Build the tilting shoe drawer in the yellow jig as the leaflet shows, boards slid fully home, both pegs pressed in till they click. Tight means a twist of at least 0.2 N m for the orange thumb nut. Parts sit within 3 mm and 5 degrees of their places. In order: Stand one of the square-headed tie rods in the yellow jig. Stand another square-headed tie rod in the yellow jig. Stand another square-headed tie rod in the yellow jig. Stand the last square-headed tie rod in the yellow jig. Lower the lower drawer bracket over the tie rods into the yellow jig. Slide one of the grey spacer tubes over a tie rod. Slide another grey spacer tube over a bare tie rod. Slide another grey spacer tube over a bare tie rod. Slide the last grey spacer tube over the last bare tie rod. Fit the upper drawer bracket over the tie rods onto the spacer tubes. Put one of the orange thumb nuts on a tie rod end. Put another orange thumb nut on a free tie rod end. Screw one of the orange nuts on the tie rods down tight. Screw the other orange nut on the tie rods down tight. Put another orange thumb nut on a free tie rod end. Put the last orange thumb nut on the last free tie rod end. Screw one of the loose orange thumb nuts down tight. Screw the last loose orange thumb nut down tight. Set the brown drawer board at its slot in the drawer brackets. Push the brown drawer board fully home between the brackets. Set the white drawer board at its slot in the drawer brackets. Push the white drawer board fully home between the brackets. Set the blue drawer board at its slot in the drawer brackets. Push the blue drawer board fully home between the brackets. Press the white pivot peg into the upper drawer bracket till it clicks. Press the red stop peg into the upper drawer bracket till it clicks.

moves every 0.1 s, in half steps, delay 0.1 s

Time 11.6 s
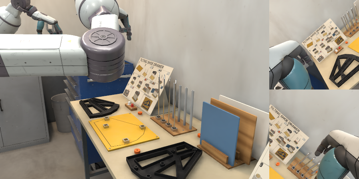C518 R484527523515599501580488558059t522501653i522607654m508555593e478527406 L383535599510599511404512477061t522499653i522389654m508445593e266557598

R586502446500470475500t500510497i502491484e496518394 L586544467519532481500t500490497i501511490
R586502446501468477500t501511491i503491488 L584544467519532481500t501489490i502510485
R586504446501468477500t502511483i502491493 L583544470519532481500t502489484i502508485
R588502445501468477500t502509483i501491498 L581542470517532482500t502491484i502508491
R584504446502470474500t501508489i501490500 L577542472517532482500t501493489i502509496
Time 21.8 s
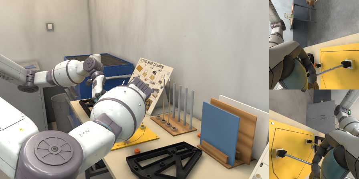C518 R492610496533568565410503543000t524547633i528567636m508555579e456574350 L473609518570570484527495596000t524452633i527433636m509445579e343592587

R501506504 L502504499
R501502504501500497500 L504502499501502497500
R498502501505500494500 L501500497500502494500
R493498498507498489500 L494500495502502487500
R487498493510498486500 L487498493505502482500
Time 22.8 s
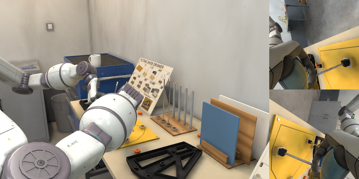C518 R488610495542554573410514541000t525547633i528567636m508555579e451577343 L470609516582555485528484595000t524452633i527433636m509445579e334595587

R486500488519496488500 L480500498497502476500
R493500485522498495500 L483502505490502480500
R501500483523500501500 L487502512484502484500
R506500479525500507500 L491500519479500486500
R510502478526500509500 L491502519477500486500
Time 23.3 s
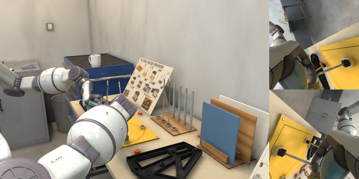C518 R485609492544537582410515542000t524547633i528567636m508555579e443581335 L466609516590539482527482595000t524452633i527433636m509445579e322599586

R510506478526500509500 L490504522475500487500
R510508480524500509500e459542496 L490506522477500488500
R507506487516500505500e472526498 L494508514485500492500
L497502505
R500500500502500499500
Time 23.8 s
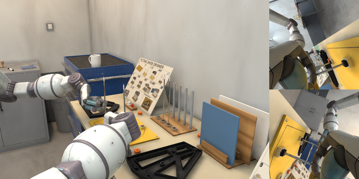C518 R487610487542524588410500543000t524547633i528567636m508555579e434590333 L463609521593526476526497597000t524452633i527433636m509445579e312605581

hold
hold
R501504497501500502500 L499504503498500501500
R503506495499500503500 L499508504499500503500
R501508496497500503500 L499510504499500504500
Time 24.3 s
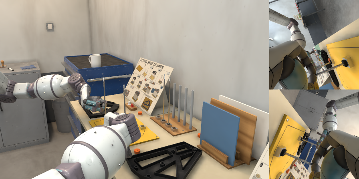C518 R488610487542523588410499543000t524547633i528567636m508555579e433591333 L463609521593526475526498597000t524452633i527433636m509445579e312605580

R499506498t501504498i501496497 L501506502501500504500t500496498i501505497
R500506500499500503500t500501499i500499499 Lt500499499i500502499
Rt500499500i500501500 Lt500501500i500499500
hold
Rt500499500i500501500 L500502500t500501500i500498500
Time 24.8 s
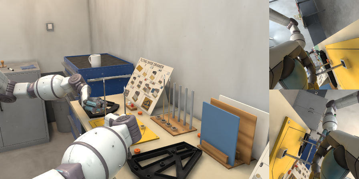C518 R488611487541526587410498543000t524547633i528567635m508555579e433590333 L463611522593528475526498597000t524453633i527433636m509445579e312605581

R500500500t500498500i500503500m500499502 Lt500503500i499496500m500501503
Rt500494500i499506500m500499507 Lt500506500i499494500m500501507
Rt500493500i499508500m500498509 Lt500507500i499493500m500500507
Rt500495500i499506500m500499509 Lt500504500m500500508
Rt500498500i499503500m500500507 Lm500500507
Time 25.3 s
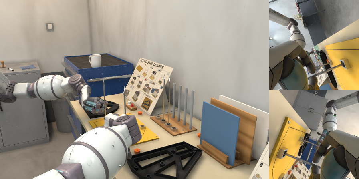C518 R488612487541526587410498543002t524542633i527573635m508554585e433591333 L463611522593528475526498597002t524458633i527426636m509446585e312605581

hold
Rm500501503 Li500500499
R499500498i500501500 L498498501m500500501
R494498487 L485496505t500501500i500499500
R490494474i500499500 L469492510t501500500i500500501e469484516
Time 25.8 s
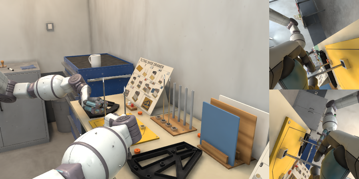C518 R488612487541526587410498543005t524540633i526577636m508554593e433590333 L463611522593528475526498597005t524460633i526424635m509446592e312605581

R498490461i500499500 L462476518i500501500
R514486458498500501500e496478474 L467456529i500501500
R551488467e513480496 L490432541
R584490482498500501500 L516420550t499500500
R605492492496498501500 L543418558
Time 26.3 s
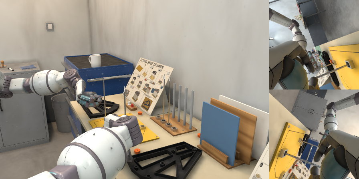C518 R489609479541526587410499543005t524540633i527576636m508554593e432586328 L456605526593528476526498597005t525460633i526424636m509446592e306599586

R608488496e547494550 L560430563499500503500e563474522
R607484502496500501500e553490555 L575450567e578480513
R605482509496500501500e555488562 L585466565501500502500
R605480520494502500500e558488572 L594482561501500502500
R603480528494502500500e558484578 L601490554
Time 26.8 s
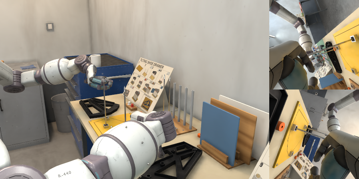C518 R517606478540529587409499542005t524540633i527576636m508554593e444586341 L471588543592529475526499596004t524460633i526424636m509446592e322593590

R600480538e559480586 L608506535501498504500
R595482543496500501500e558478591 L610518516
R579496553e550482593 L607530494
R559516561496502501500 L604540478501498502500
R534526563 L601544466
